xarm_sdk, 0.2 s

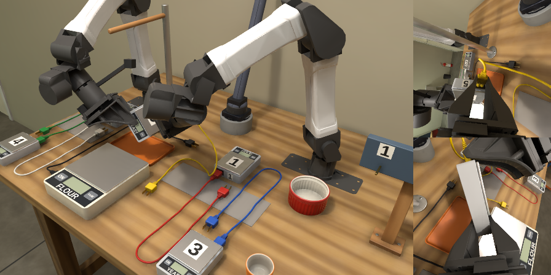R 296 -124 121, -13 68 -72, 73 56 39, 25. L 216 -32 145, -40 -75 -53, 1 58 -82, 19. Camera 818 483 576, -68 -49 -55, -59 81 0
right.set_servo_cartesian([296.5, -124.4, 120.7, 151.4, -34.8, 144.4])
right.set_gripper_position(281)
left.set_servo_cartesian([216.1, -31.9, 144.7, -123.1, -13.0, 160.4])
left.set_gripper_position(216)

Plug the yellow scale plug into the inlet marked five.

right.set_servo_cartesian([296.7, -124.7, 120.8, 151.4, -34.8, 144.4])
right.set_gripper_position(167)
left.set_servo_cartesian([216.5, -32.0, 144.4, -120.6, -14.0, 160.4])
left.set_gripper_position(103)
